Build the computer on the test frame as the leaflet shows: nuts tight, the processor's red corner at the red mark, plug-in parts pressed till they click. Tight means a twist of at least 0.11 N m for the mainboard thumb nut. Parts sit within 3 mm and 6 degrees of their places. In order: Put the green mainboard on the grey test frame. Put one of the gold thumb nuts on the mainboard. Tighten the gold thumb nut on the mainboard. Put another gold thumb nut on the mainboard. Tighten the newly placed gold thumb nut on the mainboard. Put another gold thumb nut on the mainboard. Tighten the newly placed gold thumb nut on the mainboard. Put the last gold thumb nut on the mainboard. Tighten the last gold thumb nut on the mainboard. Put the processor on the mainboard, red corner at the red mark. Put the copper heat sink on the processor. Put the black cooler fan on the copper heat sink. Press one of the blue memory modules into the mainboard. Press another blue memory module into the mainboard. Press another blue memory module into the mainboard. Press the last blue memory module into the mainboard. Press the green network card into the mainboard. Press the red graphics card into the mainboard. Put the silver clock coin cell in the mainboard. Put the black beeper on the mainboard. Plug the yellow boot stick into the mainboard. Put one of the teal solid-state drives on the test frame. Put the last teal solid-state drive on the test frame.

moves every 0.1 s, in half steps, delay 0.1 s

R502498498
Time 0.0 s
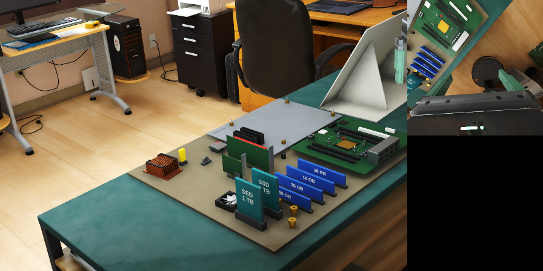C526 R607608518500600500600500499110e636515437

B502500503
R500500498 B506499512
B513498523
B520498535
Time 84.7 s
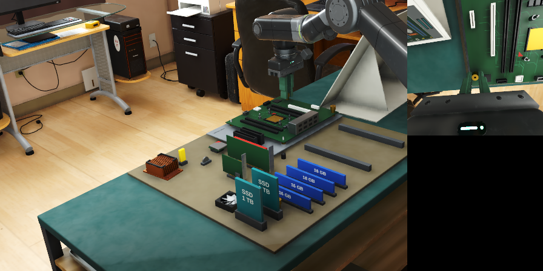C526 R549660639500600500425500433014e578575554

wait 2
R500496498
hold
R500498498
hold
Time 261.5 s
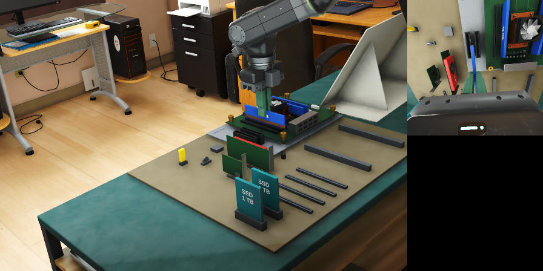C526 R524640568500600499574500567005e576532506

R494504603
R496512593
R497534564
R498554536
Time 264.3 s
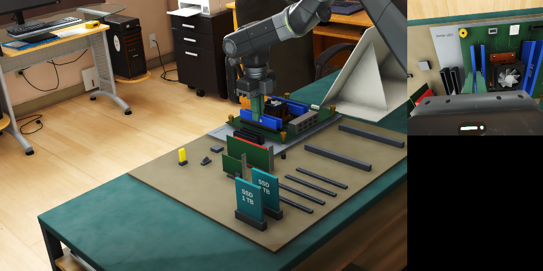C526 R522656592499600501574500568005e567549526

hold
R503502496
R503498496
R505500495
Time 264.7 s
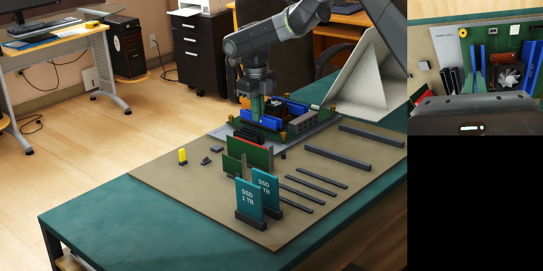C526 R522656592499600501574500568005e567550526

R505502495
R505508495
R503510496
hold
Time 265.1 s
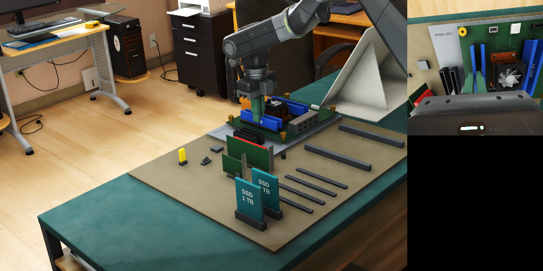C526 R522656592500600500574500568005e567550526

hold
R503512496
R503516496
R502522498
R500526498
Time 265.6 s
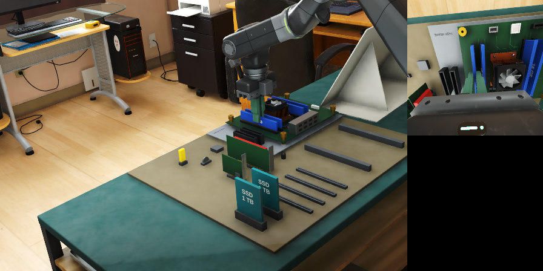C526 R522656592500600500574500568005e567550526

hold
R503522496
R503516496
R503508496
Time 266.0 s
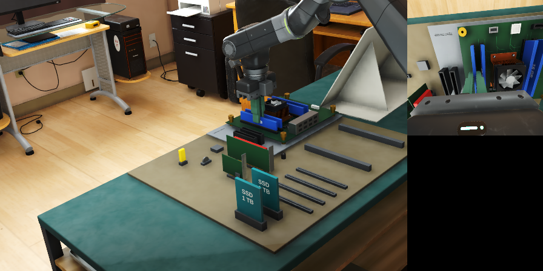C526 R522657592500600500574500568005e567551527

R503500496
R503492496
R503490496
hold
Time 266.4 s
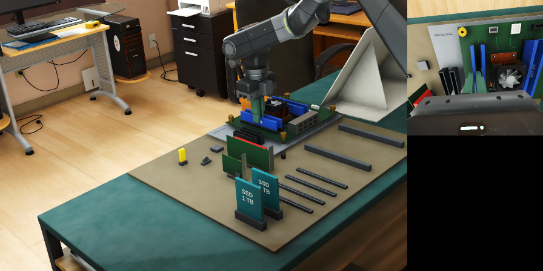C526 R522657592500600500574500568005e567550526

hold
R503490496500500500510
R503490496500500500506
hold
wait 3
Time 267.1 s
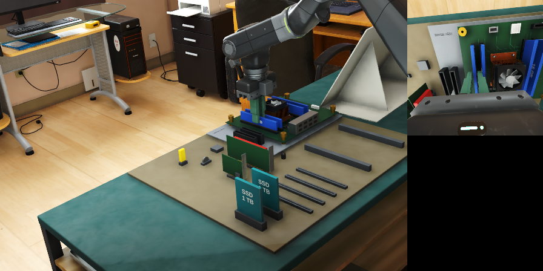C526 R522656592500600500574500568013e567549526

hold
hold
hold
R500486498
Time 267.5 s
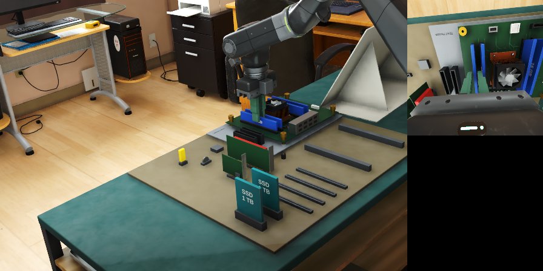C526 R523656592500600500574500568011e567549526

R500470498
R501446496
R499432492500502500500
R494442479500510500500
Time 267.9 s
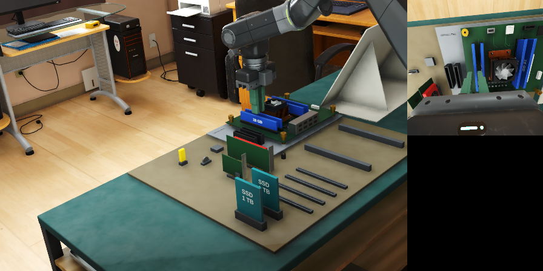C526 R522647591500600500574500567011e569547524

R490464466500522500540
R483480448500542500540
R477490433500558500540
R473494422500562500540
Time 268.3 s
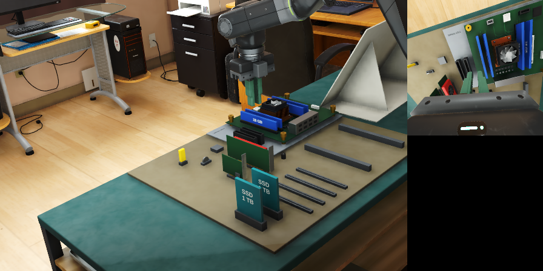C526 R519640583500600500588500548011e571541518

R472494418500564500540
R472494414500566500540
R472494414500566502540
R472494416500566502540
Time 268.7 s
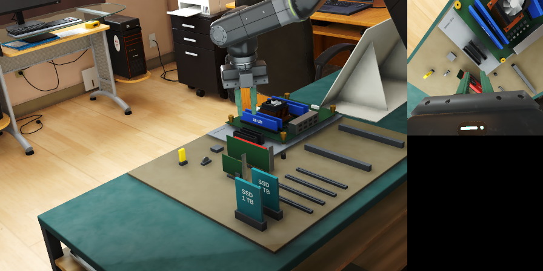C526 R513639564500600500600500500035e570536508

R472494416498566500540
R470494416498566500500
R472496418500564500500
R479496433500560502500
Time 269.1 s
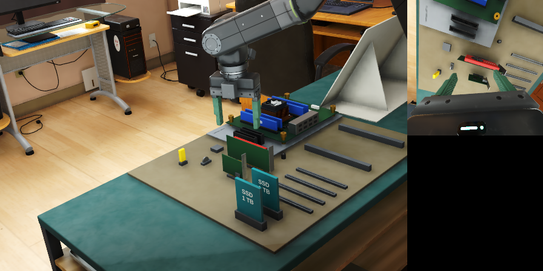C526 R506638546500600500588500452085e569533498

R486500451500552502500
R490512464500532500500
R491524470500514500500
R495528481500506500500
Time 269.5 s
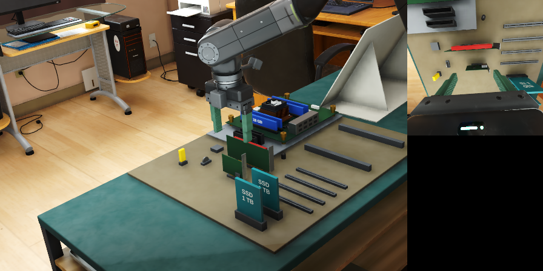C526 R502640535500600500568500427085e568532492

R499526492
R501514496
hold
hold
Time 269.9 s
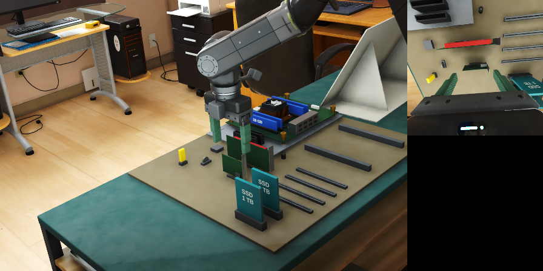C526 R501645533500600500567500426085e565533492

R504498501
hold
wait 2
R504498503
hold
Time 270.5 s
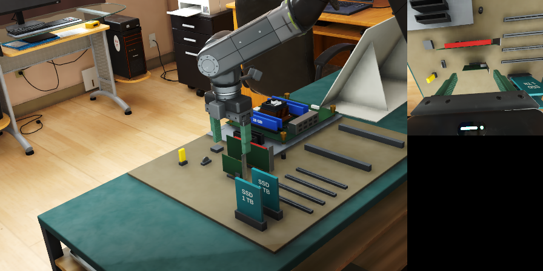C526 R502645533500600500567500426085e566533492

hold
hold
R502510498
R502522498
R502536500
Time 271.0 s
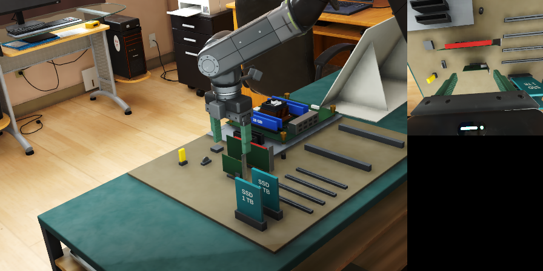C526 R502646534500600500567500426085e565534492

R502542500
R504540499
R504532499
R502518500
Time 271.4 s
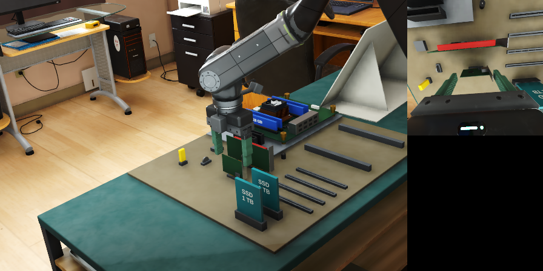C526 R502654534500600500567500426085e561537493

R502508500
hold
hold
R502498500500500502460
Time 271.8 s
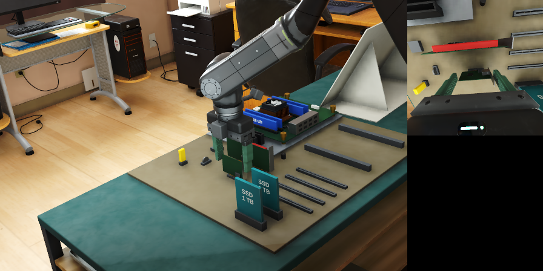C526 R502657534500600500567500426085e560538494

R502498500500500502460
R502498498500500500460
hold
hold
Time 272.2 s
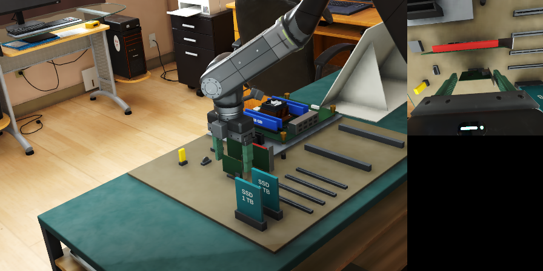C526 R502657534500600500567500426085e560538494

hold
hold
R502498500500500500490
R502498500500500500490
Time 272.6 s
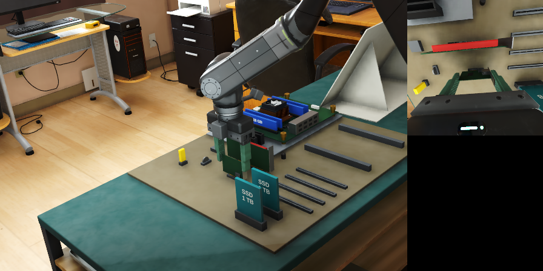C526 R502657534500600500567500426073e560538494

R504498501500500500490
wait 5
R502486500
R502468500
R504442501
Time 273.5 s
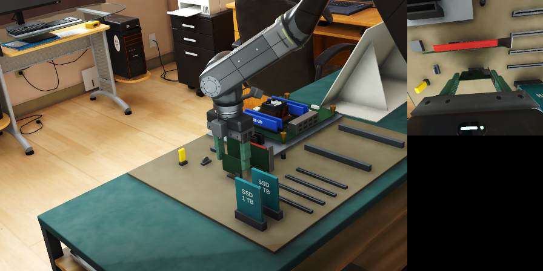C526 R502655534500600500567500426073e561538494

R506424503
R517428517
R530444536
R549466559
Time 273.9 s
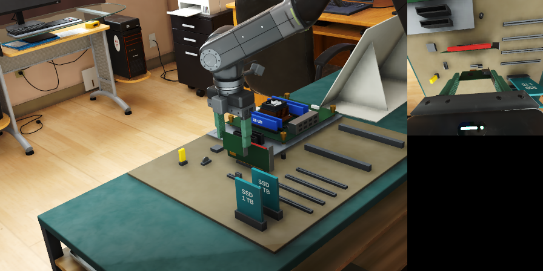C526 R504641536500600500567500426073e567532492

R564486576
R571496583
R570496585
R570496585
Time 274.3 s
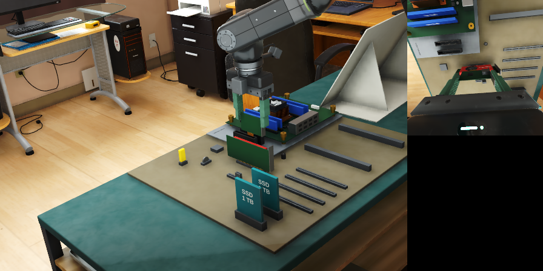C526 R517638553500600500567500426073e574530499

R570498585
R571498583
R571496583502500498500
R570496585
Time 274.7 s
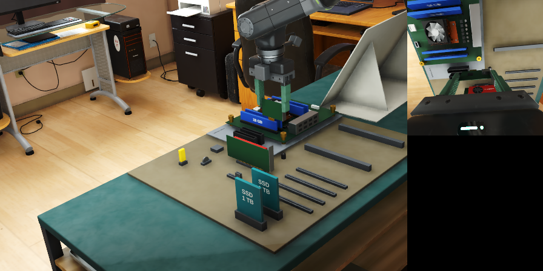C526 R533638572500600500567500426073e580531508

R569496585
R569496583
R571498583
R571496583
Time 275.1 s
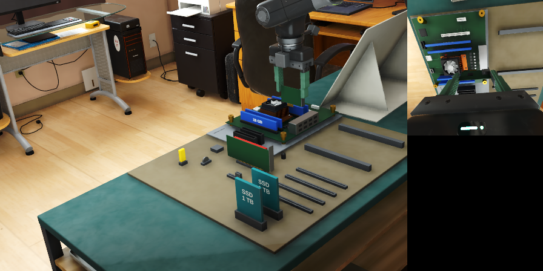C526 R548637591500600501567500426073e585533518

R569498583
R567498583
R564506576502500498500
R547526555
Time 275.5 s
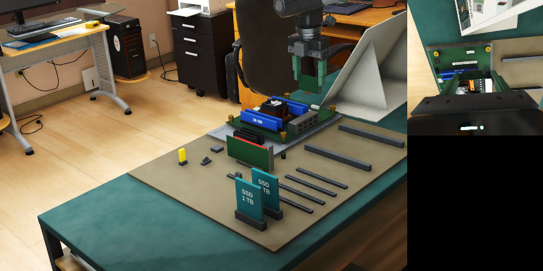C526 R563637610500600501567500426073e590538529

R529546533
R512546514
R504534503
R501516496
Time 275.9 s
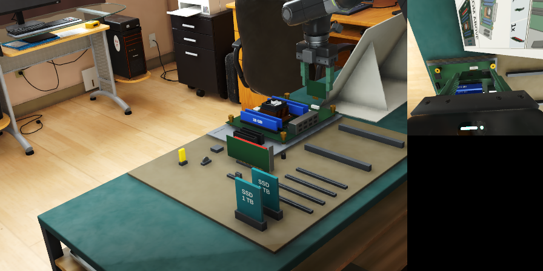C526 R568646617501600501567500426073e591544537

R501502496500500500500
hold
R500498498
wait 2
R498498498
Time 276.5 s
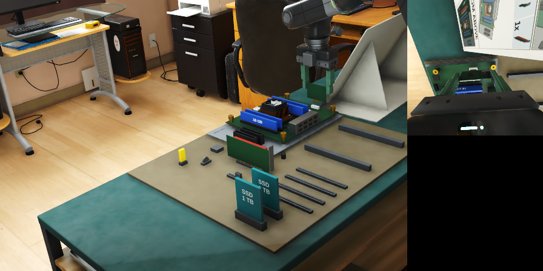C526 R568648617501600501567500426073e590545538

R497498495
hold
hold
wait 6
R500504498
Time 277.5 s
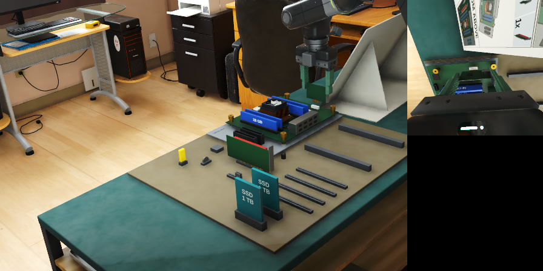C526 R568648617501600501567500426073e590545538

R501510496
R501514496
R500514498
R500512498
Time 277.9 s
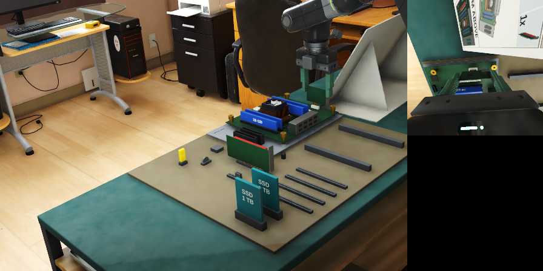C526 R568650617501600501567500426073e590545538

R500512498
hold
hold
hold
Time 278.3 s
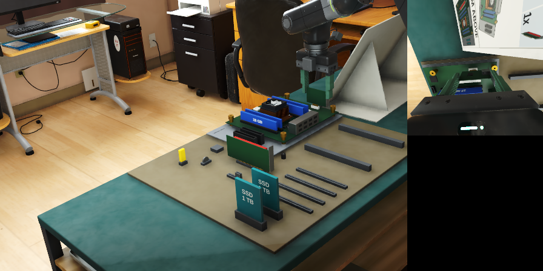C526 R568651617501600501567500426073e590546539

R500512498
R500518498
R500522498
R500520498
R500520498
